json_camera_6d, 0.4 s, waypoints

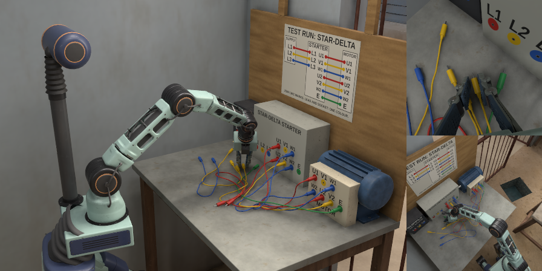R 173 117 2123, 1 62 79, 100 1 -3, 20. Base. Camera 949, -1 -92 -38
{"arm": {"position": [0.173, 0.117, 2.123], "rotation": [0.028, -0.788, 0.615, 0.999, 0.013, -0.029], "gripper": 0.020}, "base": [0.000, 0.000, 0.000]}

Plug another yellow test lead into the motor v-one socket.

{"arm": {"position": [0.173, 0.118, 2.116], "rotation": [0.028, -0.787, 0.616, 1.000, 0.013, -0.029], "gripper": 0.023}, "base": [0.000, 0.000, 0.000]}
